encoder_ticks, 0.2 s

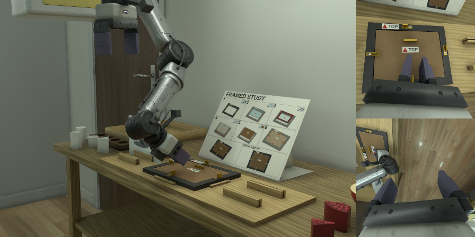R joints 69 26 -77 100 72 -95 -132, 506 -74 1150, 1 3 -100, 39 -92 -2, 94. L joints 37 12 -90 62 19 -102 -30, 427 181 826, 9 76 -65, 99 -12 0, 20. Torso joints 639. Base. Camera 1354 -549 1140, -78 60 -16, 61 79 0
2830,2349,1171,3188,2864,973,544,94,2474,2181,1029,2750,2261,882,1707,20,639,0,0,2048

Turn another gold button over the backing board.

2831,2350,1172,3189,2865,971,545,94,2505,2298,937,2907,2213,988,1622,20,638,0,0,2048
